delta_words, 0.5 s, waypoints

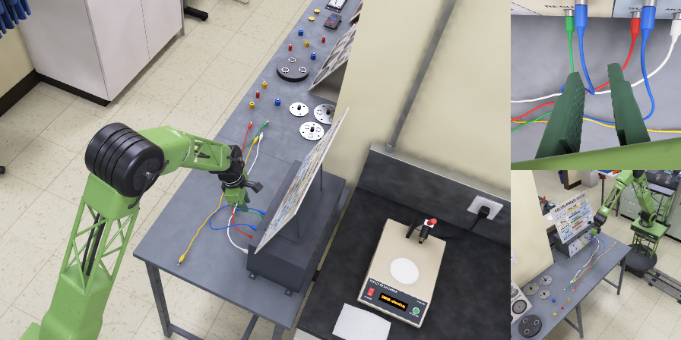R 45 1368 904, 31 95 -5, -16 0 -99, 25. Base. Camera 1509, 4 79 61, 100 -5 0

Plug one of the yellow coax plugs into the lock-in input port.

R left 81 down 7 near 24 tipnear 2 ccw 26 tipleft 21 B500500500
